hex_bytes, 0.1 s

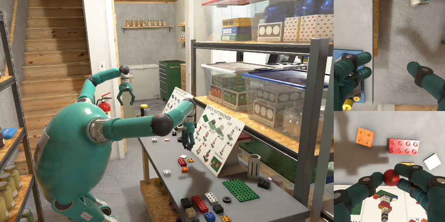R 96 569 1280, -1 100 1, -37 -1 93, 15, tips 0 -16 145, 12 15 147, -12 17 147. L -301 439 1776, -1 100 0, -95 -1 -31, 48, tips 0 33 145, 12 -32 147, -12 -32 147. Base. Camera 683, -1 27 96, 100 3 0

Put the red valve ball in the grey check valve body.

8059267D1800800800FEB8008008008008008008008008008008008008008008009C9800800800800800800800800800800800800
